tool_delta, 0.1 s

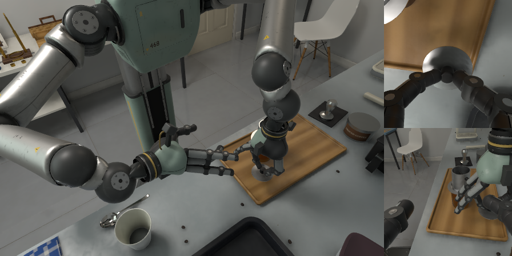R 8 429 390, 74 21 64, 65 -1 -76, 78, tips 0 -49 145, 23 101 130, 0 47 146, -23 102 130. L 177 566 393, 0 100 -1, 57 -1 -82, 10, tips 0 14 144, 23 -89 139, 0 -14 146, -23 -89 139. Base. Camera 661, -4 71 71, 100 5 0

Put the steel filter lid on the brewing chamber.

R500499500500500500500t500500500i500501499m500501500r500501499 L518485439500500500490t500490496i500507504m500514494r500507504 B500500500
